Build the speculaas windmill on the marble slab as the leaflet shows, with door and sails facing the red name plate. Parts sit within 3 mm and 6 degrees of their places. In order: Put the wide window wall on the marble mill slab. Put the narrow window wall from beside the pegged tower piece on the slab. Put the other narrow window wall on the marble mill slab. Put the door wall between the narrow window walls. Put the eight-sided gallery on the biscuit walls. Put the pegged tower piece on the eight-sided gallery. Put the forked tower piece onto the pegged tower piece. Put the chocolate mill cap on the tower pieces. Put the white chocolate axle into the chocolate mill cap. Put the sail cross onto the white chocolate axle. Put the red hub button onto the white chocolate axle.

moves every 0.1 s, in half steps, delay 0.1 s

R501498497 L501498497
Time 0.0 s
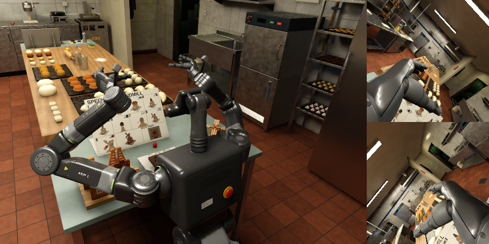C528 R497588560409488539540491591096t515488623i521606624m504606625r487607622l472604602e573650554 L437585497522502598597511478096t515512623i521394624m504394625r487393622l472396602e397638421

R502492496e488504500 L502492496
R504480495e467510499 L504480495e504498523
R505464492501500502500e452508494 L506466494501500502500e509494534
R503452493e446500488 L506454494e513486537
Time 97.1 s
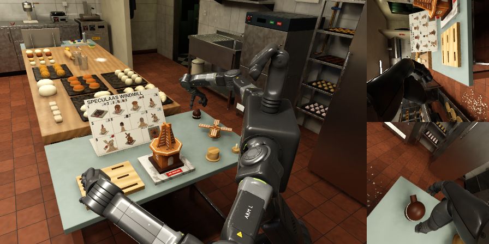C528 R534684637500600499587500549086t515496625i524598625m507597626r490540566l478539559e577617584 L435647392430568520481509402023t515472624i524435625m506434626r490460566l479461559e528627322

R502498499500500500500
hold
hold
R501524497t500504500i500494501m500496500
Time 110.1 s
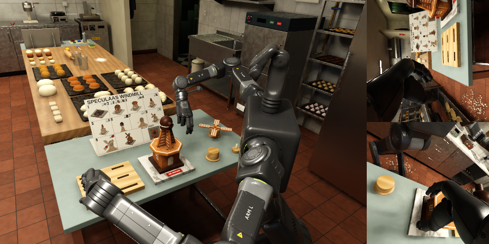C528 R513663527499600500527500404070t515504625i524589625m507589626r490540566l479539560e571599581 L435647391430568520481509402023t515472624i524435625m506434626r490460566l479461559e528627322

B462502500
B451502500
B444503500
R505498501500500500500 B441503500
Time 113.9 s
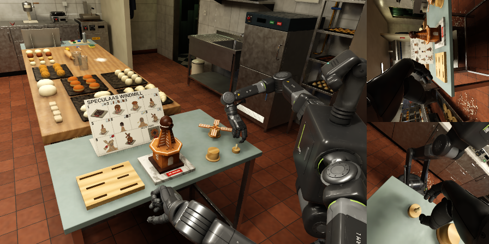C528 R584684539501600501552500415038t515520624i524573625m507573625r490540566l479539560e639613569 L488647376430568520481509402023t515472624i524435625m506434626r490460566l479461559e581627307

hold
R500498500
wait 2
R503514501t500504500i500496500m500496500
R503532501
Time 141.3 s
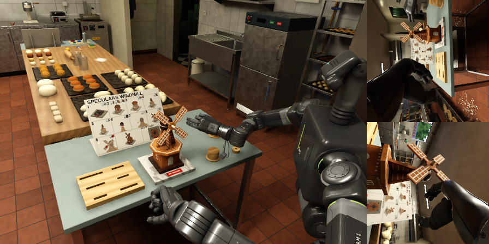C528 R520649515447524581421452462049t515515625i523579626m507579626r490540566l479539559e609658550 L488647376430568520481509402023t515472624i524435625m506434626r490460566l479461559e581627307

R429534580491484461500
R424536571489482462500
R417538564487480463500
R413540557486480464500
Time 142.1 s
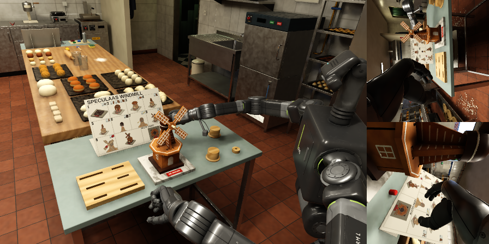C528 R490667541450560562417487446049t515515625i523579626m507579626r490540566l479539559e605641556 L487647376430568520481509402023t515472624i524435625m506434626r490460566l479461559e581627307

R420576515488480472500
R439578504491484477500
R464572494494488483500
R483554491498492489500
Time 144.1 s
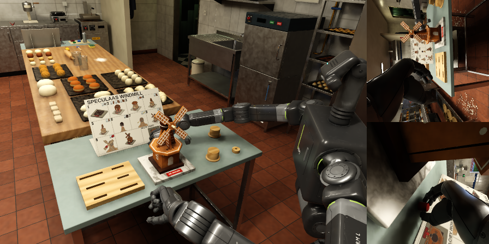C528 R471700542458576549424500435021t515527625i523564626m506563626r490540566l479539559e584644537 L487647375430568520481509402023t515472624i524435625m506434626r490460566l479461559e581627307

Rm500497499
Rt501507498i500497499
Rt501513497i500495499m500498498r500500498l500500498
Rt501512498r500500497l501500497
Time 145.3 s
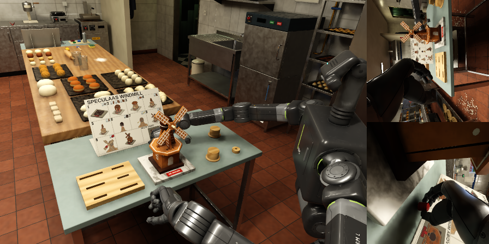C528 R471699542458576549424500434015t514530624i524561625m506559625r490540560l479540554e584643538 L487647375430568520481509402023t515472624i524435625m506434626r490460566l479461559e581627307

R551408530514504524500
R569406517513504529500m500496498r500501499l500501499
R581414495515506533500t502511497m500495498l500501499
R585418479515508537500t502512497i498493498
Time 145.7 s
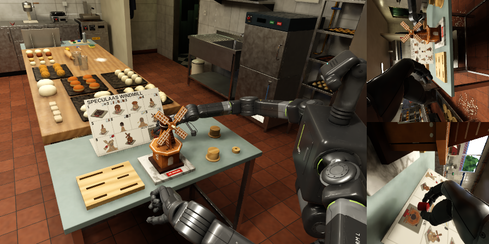C528 R478680548449564557423495436016t515530624i524561625m506559625r490541558l478541552e597640551 L487647376430568520481509402023t515472624i524435625m506434626r490460566l479461559e581627307

R587424466517510539500t502513497r499501499
R585432458518510538500
R584438449520512537500r499501499
R580442443521514534500r500501499e541536499
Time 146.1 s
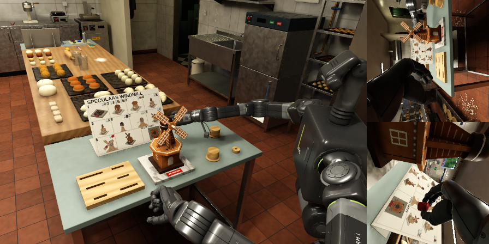C528 R494664543439543566422483439015t515530625i524561625m507559625r490542557l478542551e614647558 L487647376430568520481509402023t515472624i524435625m506434626r490460566l479461559e581627307

R577446435522516533500e522536489
R573450431526516531500
R569456421528516527500
R563458418531518524500
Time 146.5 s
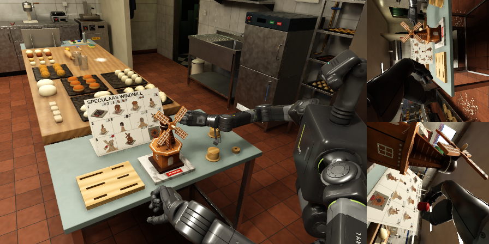C528 R510653531438518576422474443015t515530625i524561625m507559625r490543556l478542551e620654557 L487647376430568520481509402023t515472624i524435625m506434626r490460566l479461559e581627307

R553462410534518522500
R544466406536518518500
R532470399537518515500e436544429
R518474394537516515500e429538421
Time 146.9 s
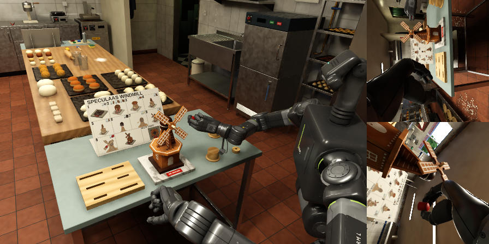C528 R520644514446492584420474446015t515530625i524561625m507559625r490543556l478542551e613664548 L488647375430568520481509402023t515472624i524435625m506434626r490460566l479461559e581627307

R496480388539514514500t503510497i499494498e422530414
R472486391536512513500t503509498m499496499e422522409
R447494401533512513500i499494499e425508410
R425502419531510512500e432496417
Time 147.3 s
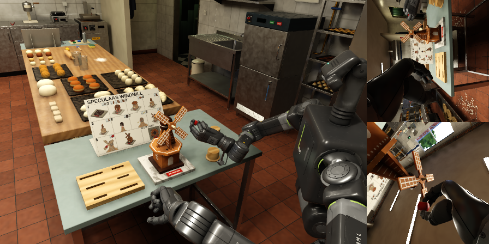C528 R521639493456466583417480448015t516530625i524562625m506559625r490543556l478542551e599670532 L487647375430568520481509402023t515472624i524435625m506434626r490460566l479461559e581627307

R418508442525506511500t501510497m500497498e444488434
R425510468518502510500t501511497i499493498m500496498e458486453
R446508488510500505500t501512497
R475502501504500502500t501513496i499492497
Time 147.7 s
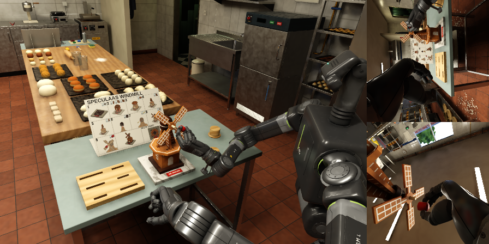C528 R506639480465449578415482450015t516530625i524562626m506559625r490543556l478542551e587669518 L487647375430568520481509402023t515472624i524435625m506434626r490460566l479461559e581627307

R497500502
Rt501509498i499494498m500497499
hold
R502498503500498500500
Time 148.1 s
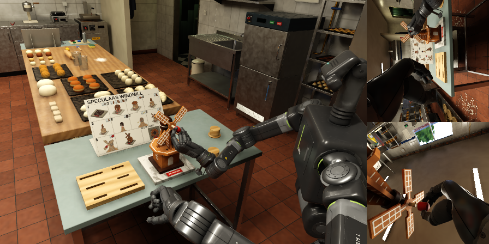C528 R503640479465447577416482450015t515530624i524561626m506559625r490543556l478542551e586668516 L487647376430568520481509402023t515472624i524435625m506434626r490460566l479461559e581627307

R500500507497492499500t502509498
R500500512495486499500
R501500513495488499500
R500500512
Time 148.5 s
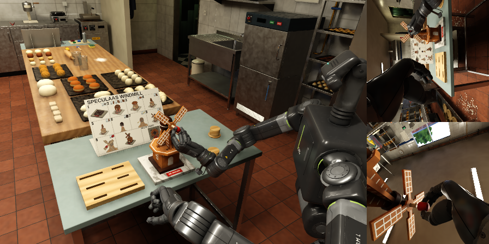C528 R502640480463448577417482447015t515530625i524561626m506559625r490543556l478542551e587668519 L487647375430568520481509402023t515472624i524435625m506434626r490460566l479461559e581627307

R497500511
R496500512
R494500513
R492500514
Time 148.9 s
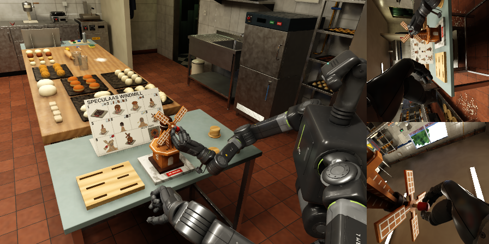C528 R501640482459449576419481444015t515530625i524561626m506559625r490543556l478542551e588667521 L487647375430568520481509402023t515472624i524435625m506434626r490460566l479461559e581627307

R493500516
R495498515
R496498512
R497498507
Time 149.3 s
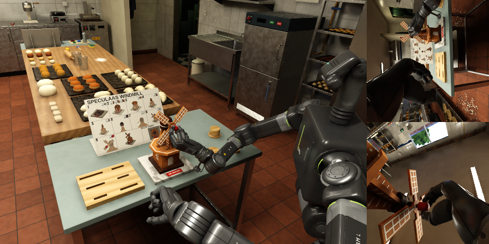C528 R500641485459449576419481444015t515530625i524561626m506559625r490543556l478542551e588667522 L487647375430568520481509402023t515472624i524435625m506434626r490460566l479461559e581627307

R497500507
R498500508
R500498507
hold
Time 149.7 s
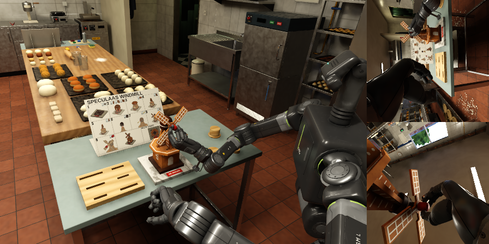C528 R499641486459449576419481444015t515530625i524561626m506559625r490543556l478542551e588667522 L487647375430568520481509402023t515472624i524435625m506434626r490460566l479461559e581627307

hold
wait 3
R500498504
hold
hold
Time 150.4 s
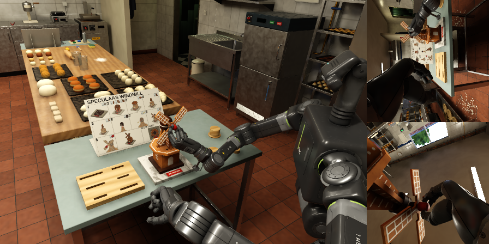C528 R499641486459449576419481444015t515530625i524561626m506559625r490543556l478542551e588667523 L487647375430568520481509402023t515472624i524435625m506434626r490460566l479461559e581627307

hold
R501500502501500497500t502507498i499496499m500498499
R502500503502498496500t501502500i500499500m500499500
Rt500499500i500501500m500501500
R502498503t500499500i500501500m500501500
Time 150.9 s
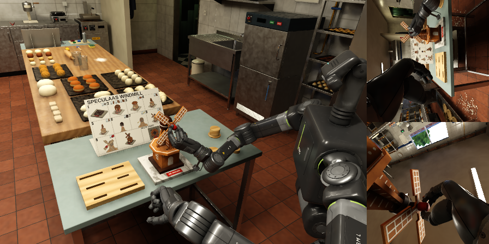C528 R498641486458449575419483444016t515530625i524562626m506559625r490543556l478542551e588666523 L487647375430568520481509402023t515472624i524435625m506434626r490460566l479461559e581627307

Rt500498500i500502500m500502500
R501498502t500498500i500503500m500503500
Rt500495500i500506500m500507500r500499501l500499501
Rt500494500i500508500m500510500r500497503l500500503
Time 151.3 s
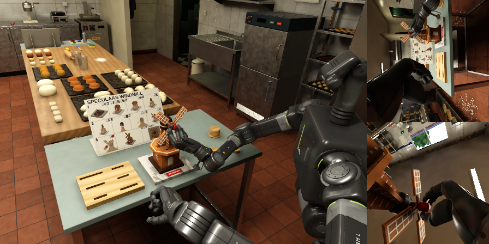C528 R498641486458449575419483443021t514527625i524565626m506562626r490543556l478542551e588666524 L487647376430568520481509402023t515472624i524435625m506434626r490460566l479461559e581627307

Rt501496500r500498506l501498505
R504498500l500499503
R505498497r500500503l501497504
R512500486498502501500r500500502
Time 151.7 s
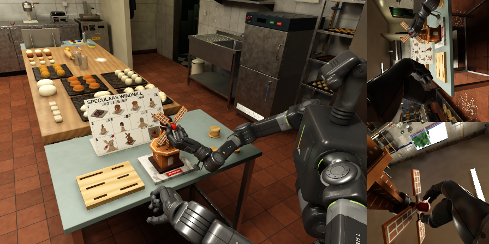C528 R498641486458449575419483443034t515522625i524572626m506571626r490540562l478540556e588666523 L487647375430568520481509402023t515472624i524435625m506434626r490460566l479461559e581627307

R522502470498502504500r500500502l501499503
R536504459r500500502e497512476
R548502464r500500502
R566498498r500500502l500501501
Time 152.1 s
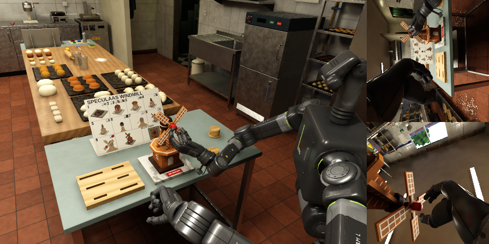C528 R503642480459449576419481444034t515522625i524572626m506571626r490540564l479539559e588668520 L487647375430568520481509402023t515472624i524435625m506434626r490460566l479461559e581627307

R582492539
R581486577
R569484596e562482591
R555484607e563470593
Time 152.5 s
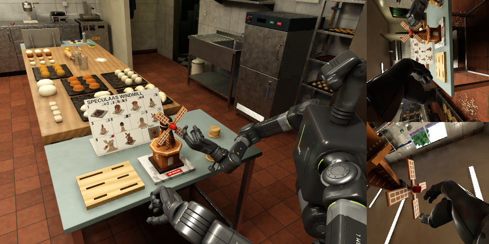C528 R517640488459449576419482444034t515522625i524572626m506571626r490540566l479539559e596670529 L487647376430568520481509402023t515472624i524435625m506434626r490460566l479461559e581627307

R544482611e566462591
R536484614e572456585
R529484613e572450578
R523486617e575446570
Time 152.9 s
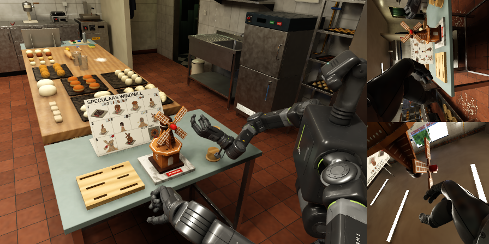C528 R526637509459449576419482444034t515522625i524572626m506571626r490540566l479539559e609663547 L487647375430568520481509402023t515472624i524435625m506434626r490460566l479461559e581627307

R520486619e576442564
R517484621e573438556
R514484620e571438548
R511486619e566438540
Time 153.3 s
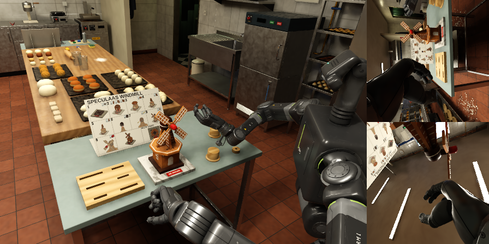C528 R529635529459449576419481444034t515522625i524572626m506571626r490540566l479539559e624652560 L487647375430568520481509402023t515472624i524435625m506434626r490460566l479461559e581627307

R510486618
R511486612
R512488602
R512490582
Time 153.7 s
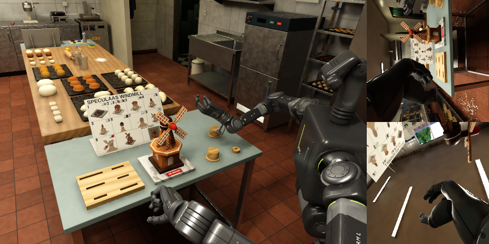C528 R531632555459449576419481444034t515522625i524572626m506571626r490540566l479539559e637640566 L488647376430568520481509402023t515472624i524435625m506434626r490460566l479461559e581627307

R510492559
R507496531
hold
R501500502
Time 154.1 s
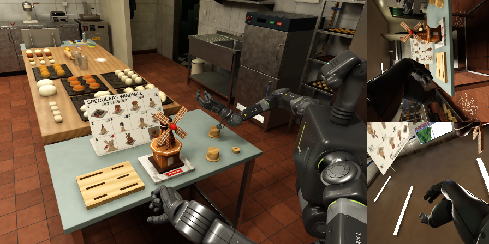C528 R533631565459449576419481444034t515522625i524572626m506571626r490540566l479539559e643635568 L488647376430568520481509402023t515472624i524435625m506434626r490460566l479461559e581627307

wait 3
R500498500
R499498498
hold
R499500498
hold
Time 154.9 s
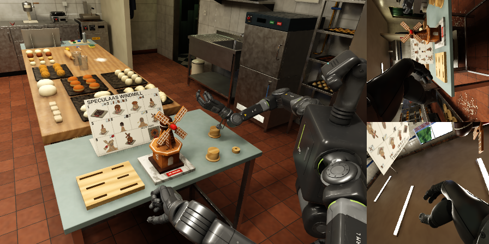C528 R533631565459449576419481444034t515522625i524572626m506571626r490540566l479539559e643635568 L488647376430568520481509402023t515472624i524435625m506434626r490460566l479461559e581627307

hold
hold
hold
hold
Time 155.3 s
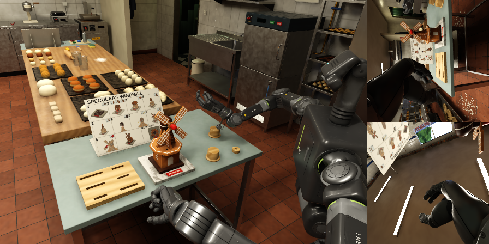C528 R533631565459449576419481444034t515522625i524572626m506571626r490540566l479539559e643635568 L488647376430568520481509402023t515472624i524435625m506434626r490460566l479461559e581627307

hold
hold
hold
hold
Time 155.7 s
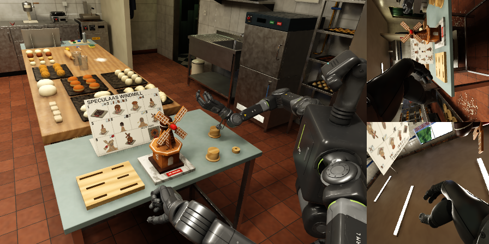C528 R533631565459449576419481444034t515522625i524572626m506571626r490540566l479539559e643635568 L488647376430568520481509402023t515472624i524435625m506434626r490460566l479461559e581627307

done
